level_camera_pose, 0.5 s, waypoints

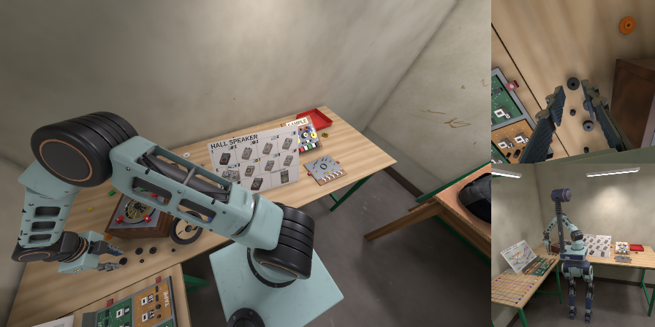R -478 691 91, 0 100 0, -29 0 96, 33. Base. Head -24 52. Camera 1548, 0 79 61, 100 0 0
R381673273500600500471500596033 B500500500 E500500

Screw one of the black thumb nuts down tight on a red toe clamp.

R381681273
